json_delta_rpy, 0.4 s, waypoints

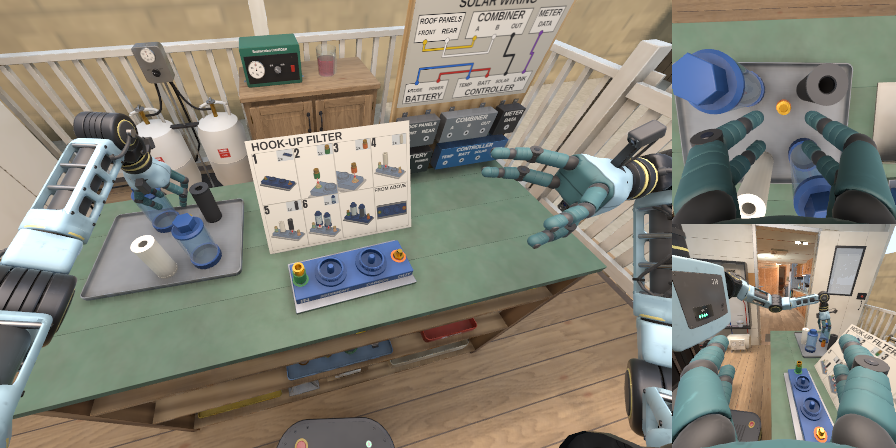R 391 -263 1235, -9 99 -7, 99 9 6, 112, tips 19 -66 131, 19 66 131, -19 66 131, -19 -66 131. L 627 402 1018, 24 4 -97, 16 -99 0, 42, tips 19 29 131, 19 -29 131, -19 -29 131, -19 28 131. Base. Camera 131 -3 1486, 65 -2 -76, -3 -100 0

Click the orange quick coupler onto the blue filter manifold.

{"right": {"position": {"x": 0.2, "y": -0.1, "z": -0.1}, "thumb": {"thumb_x": 0.0, "thumb_y": 0.1, "thumb_z": 0.0}, "ring": {"ring_x": 0.0, "ring_y": 0.1, "ring_z": 0.0}}, "left": {"position": {"x": -0.6, "y": -0.4, "z": -99.8}, "rotation": {"roll": -0.5, "pitch": 0.2, "yaw": 0.0}, "thumb": {"thumb_x": 0.0, "thumb_y": 0.6, "thumb_z": -0.5}, "index": {"index_x": 0.0, "index_y": 0.3, "index_z": 0.0}, "middle": {"middle_x": 0.0, "middle_y": 0.2, "middle_z": 0.1}, "ring": {"ring_x": 0.0, "ring_y": 0.0, "ring_z": -0.2}}}
